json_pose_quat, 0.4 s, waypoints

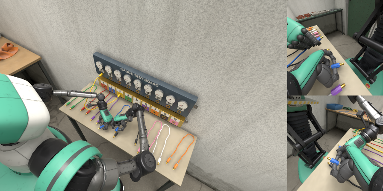R 353 -114 65, -47 -10 -88, -21 98 0, 3, tips 18 35 106, 18 60 107, 6 45 62, -10 44 56, -22 42 51. L 337 5 11, -45 9 -89, 20 98 0, 1, tips 17 -36 105, 23 -60 107, 7 -44 63, -10 -41 57, -22 -41 52. Base. Camera 26 -405 967, 59 24 -77, 48 -88 8
{"right": {"position": [0.353, -0.114, 0.065], "rotation": [0.245, 0.103, -0.964, 0.025], "gripper": 0.003, "thumb": [0.018, 0.035, 0.106], "index": [0.018, 0.060, 0.107], "middle": [0.006, 0.045, 0.062], "ring": [-0.010, 0.044, 0.056], "little": [-0.022, 0.042, 0.051]}, "left": {"position": [0.337, 0.005, 0.011], "rotation": [0.234, -0.096, -0.967, -0.025], "gripper": 0.001, "thumb": [0.017, -0.036, 0.105], "index": [0.023, -0.060, 0.107], "middle": [0.007, -0.044, 0.063], "ring": [-0.010, -0.041, 0.057], "little": [-0.022, -0.041, 0.052]}, "base": [0.000, 0.000, 0.000]}

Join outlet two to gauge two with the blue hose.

{"right": {"position": [0.354, -0.114, 0.065], "rotation": [0.242, 0.104, -0.964, 0.024], "gripper": 0.000, "thumb": [0.020, 0.047, 0.100], "index": [0.020, 0.048, 0.100], "little": [-0.022, 0.042, 0.050]}, "left": {"position": [0.337, 0.005, 0.037], "rotation": [0.233, -0.096, -0.967, -0.024], "gripper": 0.000, "thumb": [0.020, -0.046, 0.100], "index": [0.021, -0.047, 0.099], "middle": [0.007, -0.045, 0.063], "ring": [-0.010, -0.043, 0.056], "little": [-0.021, -0.041, 0.052]}, "base": [0.000, -0.001, 0.000]}
